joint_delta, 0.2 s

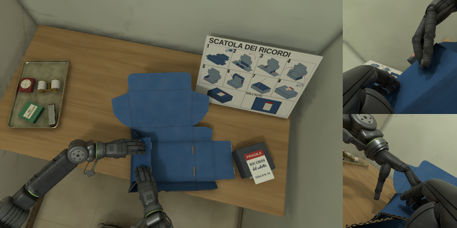R joints 17 41 -36 118 30 -34 27, 510 -83 863, 35 43 -83, 77 37 51, 81, tips 12 -11 103, 18 89 104, 3 90 105, -10 90 102, -24 88 86. L joints 44 18 -44 73 89 -44 -53, 605 -25 862, 21 -49 -85, -32 78 -53, 81, tips 13 10 103, 18 -89 104, 4 -89 105, -11 -90 103, -24 -88 86. Torso joints 682. Base. Camera 495 -219 1769, 32 10 -94, 27 -96 -1

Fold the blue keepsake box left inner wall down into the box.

R502498498495500502498500t500500500i500499500l501500500 L501499499498499499500500t500500500i500500500m500501500l500500500
